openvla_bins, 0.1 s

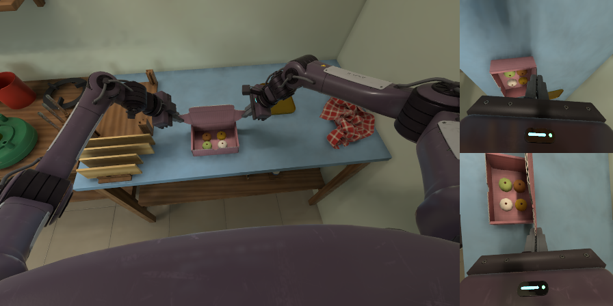R 57 -149 776, -47 23 85, -11 -97 20, 1. L -186 -128 762, 40 15 90, -10 -97 20, 2. Base. Camera 718, 0 -50 -87

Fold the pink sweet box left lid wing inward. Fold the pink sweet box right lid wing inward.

128 128 128 127 128 132 0 128 129 128 129 128 124 0 128 128 128
